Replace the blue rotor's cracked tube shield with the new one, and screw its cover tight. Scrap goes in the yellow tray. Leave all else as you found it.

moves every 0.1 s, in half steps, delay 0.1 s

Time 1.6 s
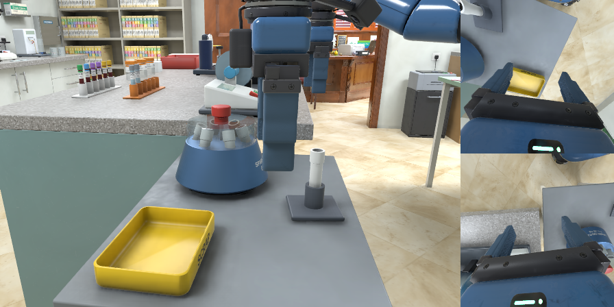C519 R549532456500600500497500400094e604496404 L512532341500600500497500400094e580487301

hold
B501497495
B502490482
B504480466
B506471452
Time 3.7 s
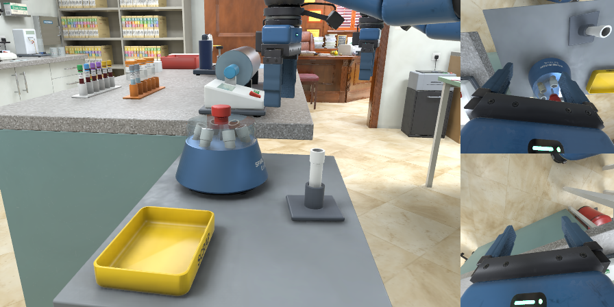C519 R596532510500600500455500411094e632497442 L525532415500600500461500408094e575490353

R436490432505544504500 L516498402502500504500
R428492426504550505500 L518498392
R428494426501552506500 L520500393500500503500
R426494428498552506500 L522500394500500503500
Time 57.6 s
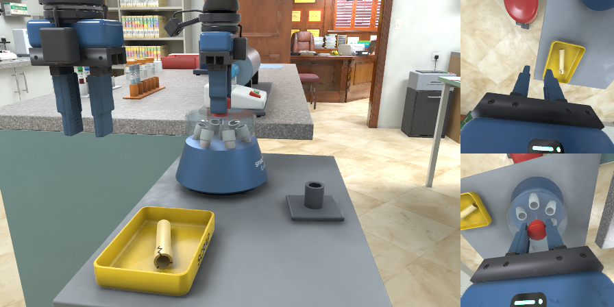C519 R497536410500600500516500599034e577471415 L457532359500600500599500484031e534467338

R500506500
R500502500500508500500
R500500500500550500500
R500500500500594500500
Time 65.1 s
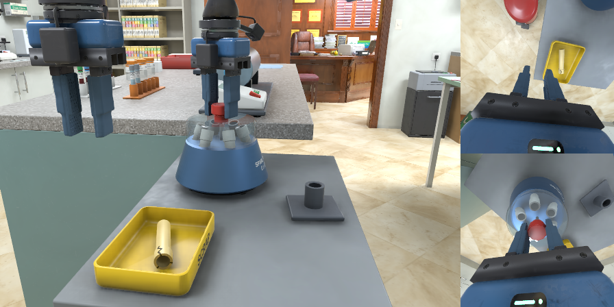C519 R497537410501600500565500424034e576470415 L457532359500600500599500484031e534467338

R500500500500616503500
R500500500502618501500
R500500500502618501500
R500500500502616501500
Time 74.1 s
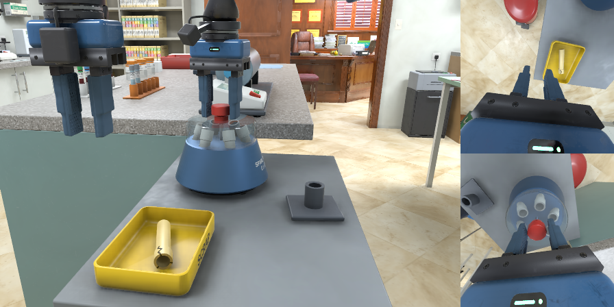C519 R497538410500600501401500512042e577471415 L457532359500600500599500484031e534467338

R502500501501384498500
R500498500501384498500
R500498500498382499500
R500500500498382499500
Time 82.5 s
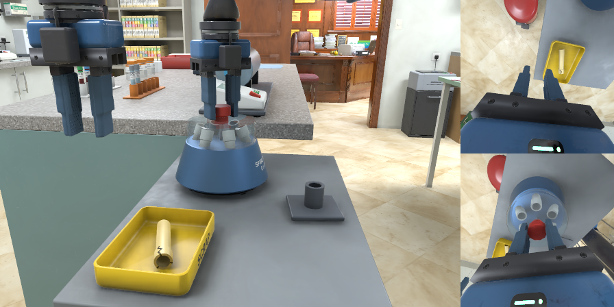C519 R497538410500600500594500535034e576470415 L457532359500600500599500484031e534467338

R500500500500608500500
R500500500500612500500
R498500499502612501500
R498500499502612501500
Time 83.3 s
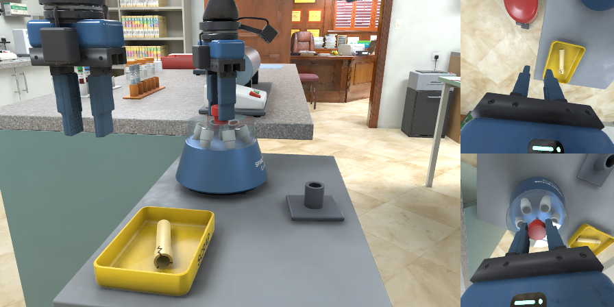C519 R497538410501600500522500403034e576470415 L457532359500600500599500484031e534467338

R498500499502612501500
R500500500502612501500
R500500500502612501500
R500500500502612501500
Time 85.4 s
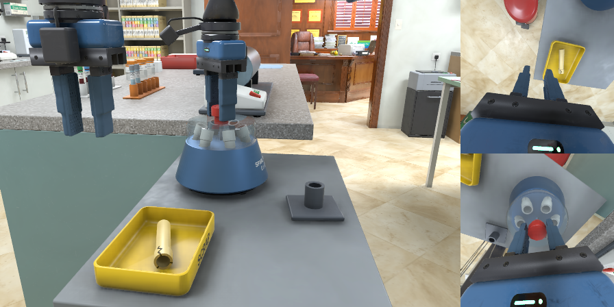C519 R497538410500600501451499587051e576470415 L457532359500600500599500484031e534467338

R500500500
hold
R501496498
R501476498
R504456501
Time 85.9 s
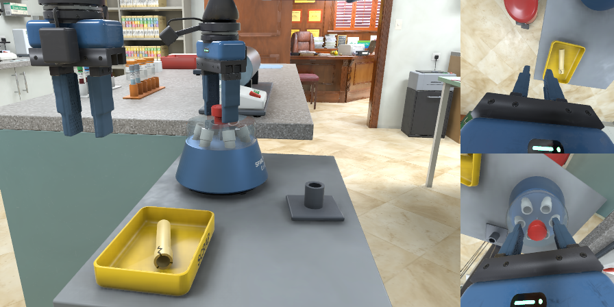C519 R497537410500600501452499588059e576471415 L457532359500600500599500484031e534467338

R522444501
R546444502
R575460503
R595480506500500500500
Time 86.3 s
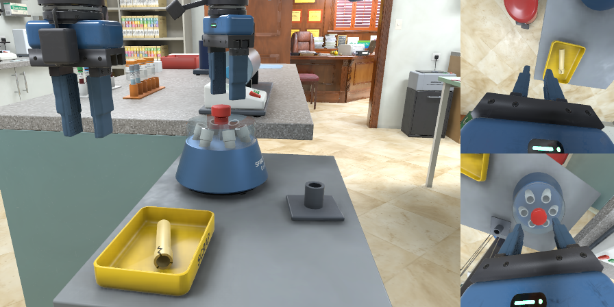C519 R503526410499600501452499588059e585479415 L457532359500600500599500484031e534467338

R602490506499500502500
R594490505499500504500
R569494504500500507500
R543498502500500507500
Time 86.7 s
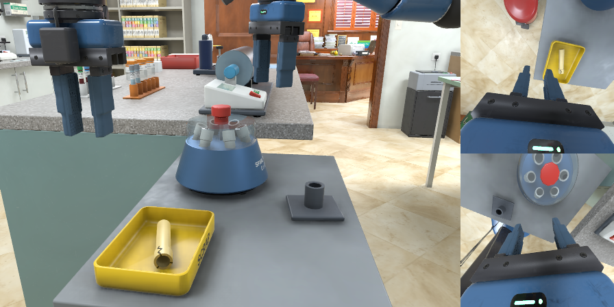C519 R524523412496600500452498588059e603491417 L457532359500600500599500484031e534467338

R519500502
R504500501
hold
hold
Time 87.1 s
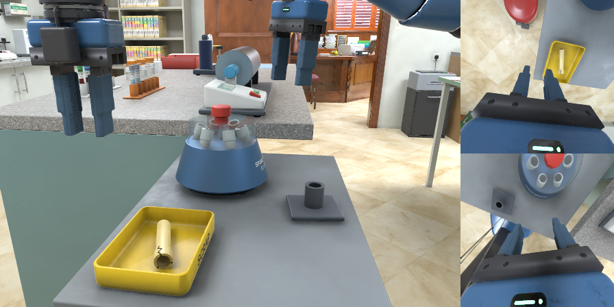C519 R528523412493600500452497588059e606492417 L457532359500600500599500484031e534467338

hold
hold
hold
hold
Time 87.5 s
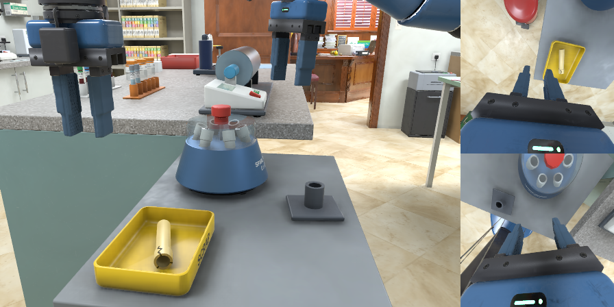C519 R528523412494600500452497588059e606492417 L457532359500600500599500484031e534467338

hold
hold
hold
hold
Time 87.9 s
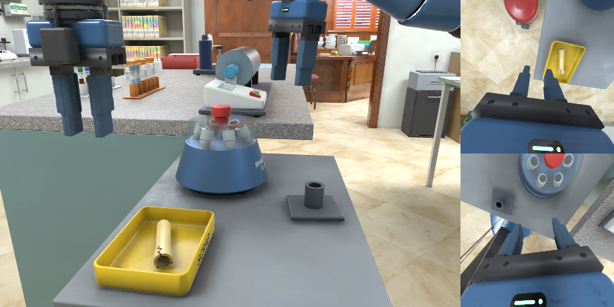C519 R527523412494600500452497588059e606492417 L457532359500600500599500484031e534467338

hold
hold
hold
hold
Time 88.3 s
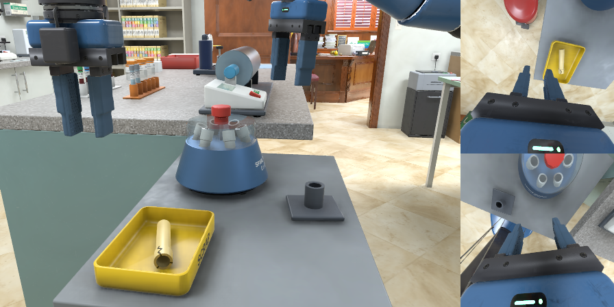C519 R528523412494600500452497588059e606492417 L457532359500600500599500484031e534467338

done
